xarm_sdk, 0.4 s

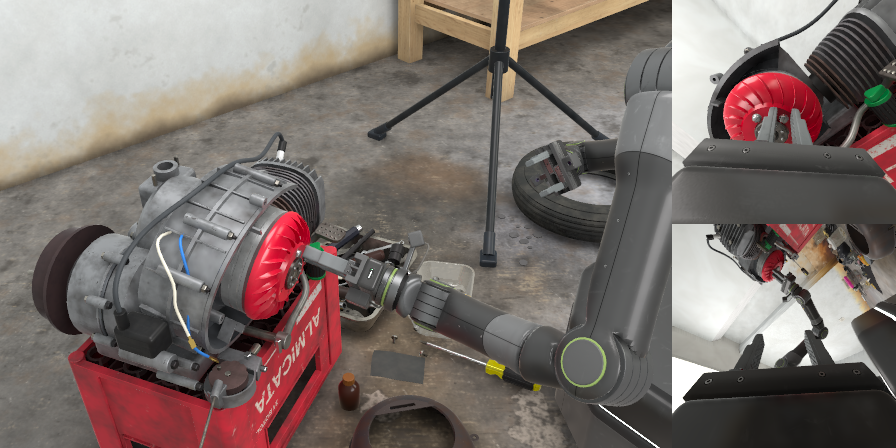R 456 -36 315, -21 95 23, -67 3 -74, 58. L 435 551 413, 85 48 19, 44 -46 -78, 19. Camera -332 1044 1117, 67 -47 -58, -60 -80 -4
right.set_servo_cartesian([456.4, -36.4, 315.2, -72.7, 39.4, 23.9])
right.set_gripper_position(450)
left.set_servo_cartesian([435.5, 551.3, 412.8, -75.9, -36.9, -69.0])
left.set_gripper_position(150)

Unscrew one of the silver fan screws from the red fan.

left.set_servo_cartesian([437.4, 550.8, 406.1, -78.6, 13.0, -58.0])
